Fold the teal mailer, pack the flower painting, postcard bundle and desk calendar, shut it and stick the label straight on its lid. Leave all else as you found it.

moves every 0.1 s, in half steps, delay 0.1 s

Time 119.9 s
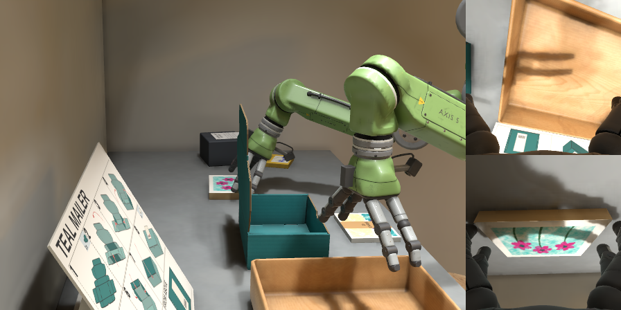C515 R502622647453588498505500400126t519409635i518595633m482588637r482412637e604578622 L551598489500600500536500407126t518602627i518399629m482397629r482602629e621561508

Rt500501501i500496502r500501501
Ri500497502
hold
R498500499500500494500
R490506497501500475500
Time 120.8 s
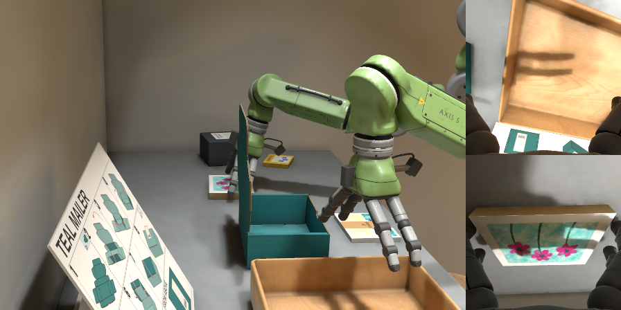C515 R500624647475597499505500400126t519409636i518591636m482591635r482409635e589570625 L551598489500600500536500407126t518602627i518399629m482397629r482602629e621561508

R485500500501500463500
hold
R501498498501500496500t500504503i500496503m500496503r500504503
Rt500510507i500490507m500491507r500510507
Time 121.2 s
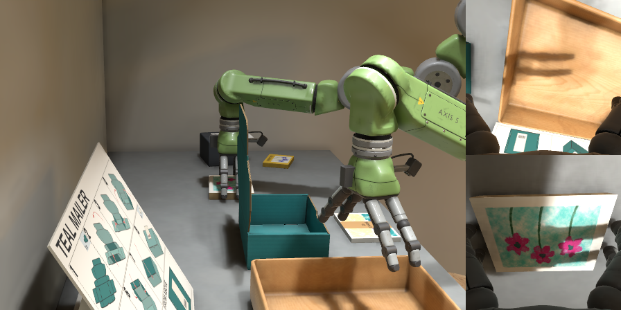C515 R497625647500600500505500400126t519409636i518591636m482591635r482409635e572557628 L550598489500600500536500407126t518602627i518399629m482397629r482602629e621561508

Rt500512508i500488508m500489508r500512508
R502498501500500500500t500511508i500488508m500488508r500512508
Rt500501500i500496502m500496502r500504502
Rt500508502i500483506m500484505r500515505
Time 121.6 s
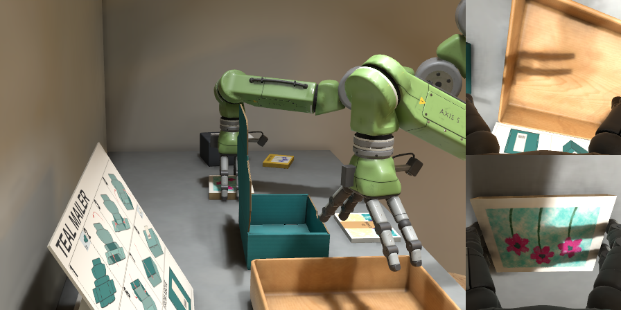C515 R497625647500600500505500400126t519418642i518584641m482584641r482417642e572557628 L551598489500600500536500407126t518602627i518399629m482397629r482602629e621561508

Rt500517504i500470508m500472508r500527507
Rt500519506i500467509m500469509r500531509
hold
Rt500518506
hold
Rm500471508
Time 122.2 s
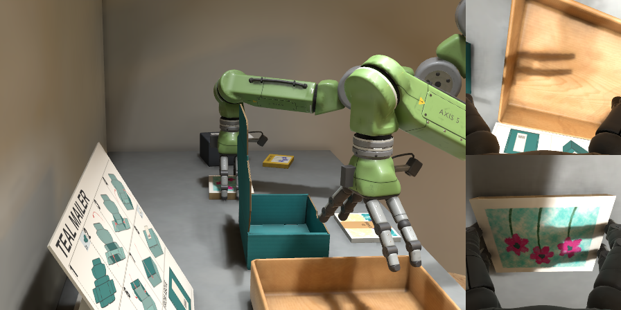C515 R497625647500600500505500400126t519419642i518581642m482581642r482419641e572557628 L551598489500600500536500407126t518602627i518399629m482397629r482602629e621561508

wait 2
R502482501
R502466501
R501454498
R503450499
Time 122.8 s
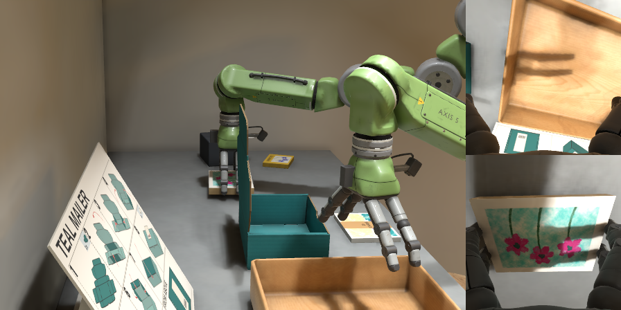C515 R497621647500600500505500400126t519419642i518581642m482581642r482418641e572556628 L551598489500600500536500407126t518602627i518399629m482397629r482602629e621561508

R505428497
R511408497
R539414489
R569436480
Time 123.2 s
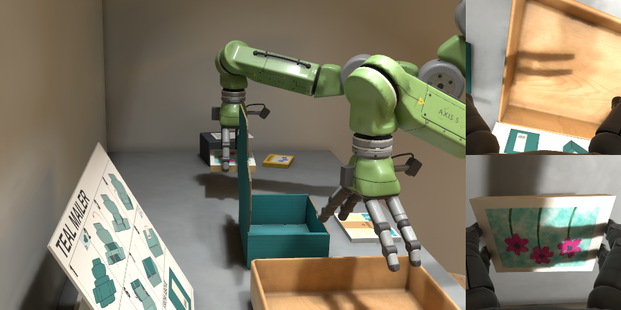C515 R499605647499600500505500400126t519419642i518581642m482581642r482418641e573550627 L551598489500600500536500407126t518602627i518399629m482397629r482602629e621561508

R591466470
R597484463
R589496444
R569500425
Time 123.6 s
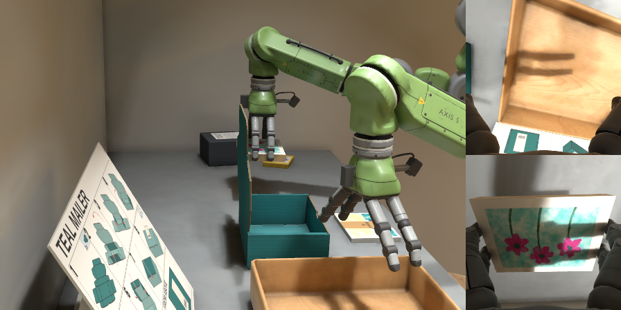C515 R517598640499600501504501400126t519419642i518581642m482581642r482418641e589552623 L551598489500600500536500407126t518602627i518399629m482397629r482602629e621561508

R543502409
R519500397499498497500t500519506i500470508m500473508r500531508
R504500392499498497500
R500500391
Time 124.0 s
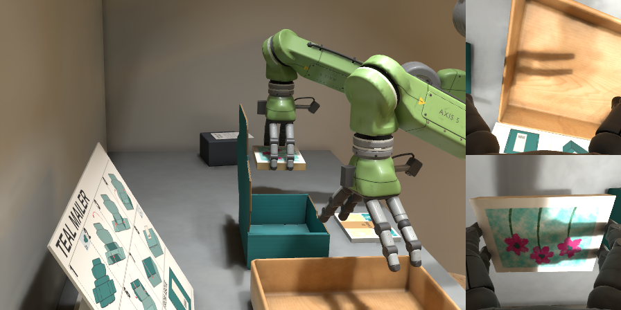C515 R525599620499600501505501400126t519419642i518581642m482581642r482419641e600553615 L551598489500600500536500407126t518602627i518399629m482397629r482602629e621561508

R500500391
R500498391
R500498391
R500498393
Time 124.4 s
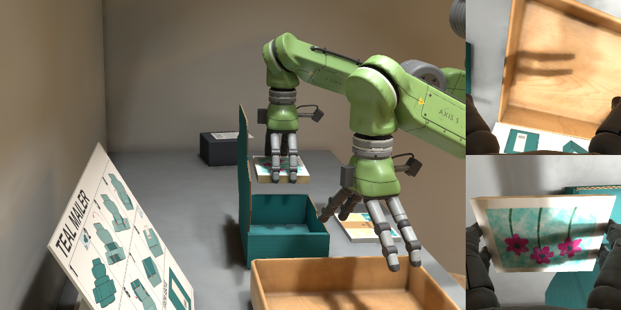C515 R524599597500600501505501400126t519420642i518581641m482581641r482419641e600551608 L551598489500600500536500407126t518602627i518399629m482397629r482602629e621561508

R500498393
R500498393
R500498393497498501500
R500502399
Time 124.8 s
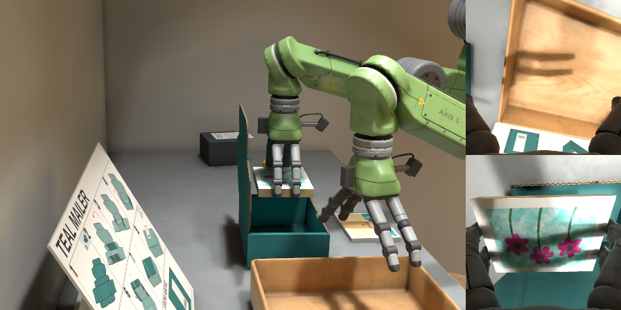C515 R524599573500600501505501400126t519420642i518581641m482581641r482419641e596549600 L551598489500600500536500407126t518602627i518399629m482397629r482602629e621561508

R500510425
R500522452
R502540480
R503552497
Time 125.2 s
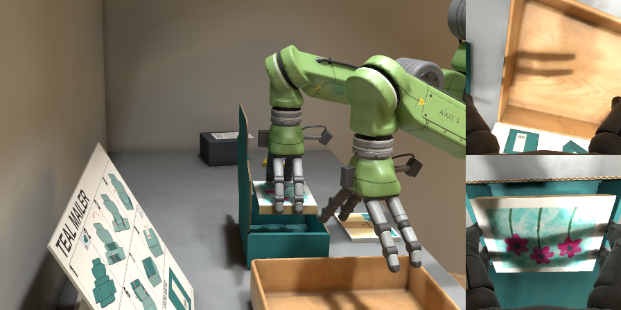C515 R524603558500600501506501400126t519420642i518581641m482581641r482419641e593548592 L551598489500600500536500407126t518602627i518399629m482397629r482602629e621561508

R503560503
R501560503
R501560503
R501558503
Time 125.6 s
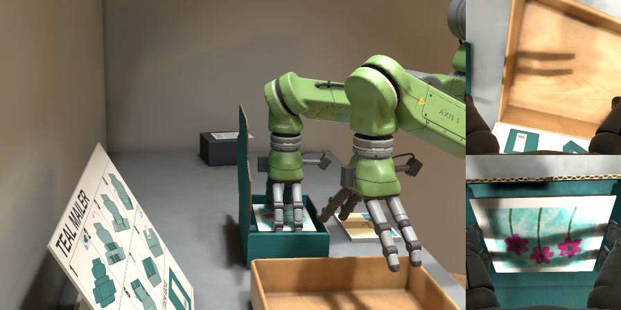C515 R524616558500600500506500400126t519420642i518581641m482581641r482419641e593554592 L551598489500600500536500407126t518602627i518399629m482397629r482602629e621561508

R501542503
R501524503
R502508501
R504502501500500500500
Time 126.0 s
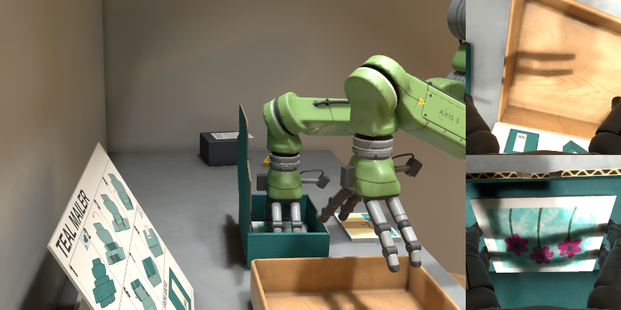C515 R524624559500600500506500400126t519420642i518581641m482581641r482419641e593559592 L551598489500600500536500407126t518602627i518399629m482397629r482602629e621561508

hold
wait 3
R501496503
hold
Rt500520507m500474508r500531509
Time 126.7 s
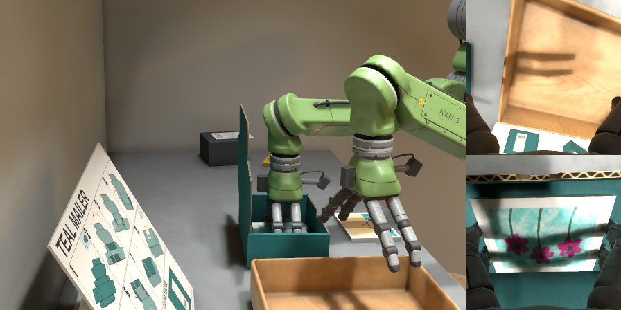C515 R524624559500600500506500400126t519420642i518581641m482581641r482419641e593559592 L551598489500600500536500407126t518602627i518399629m482397629r482602629e621561508

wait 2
Rt500510504i500485506m500487505r500515506
Rt500500499i500500501m500500501r500500501
Rt500499499i500501499m500501499r500499499
Rt500498499i500501499m500501499r500499499
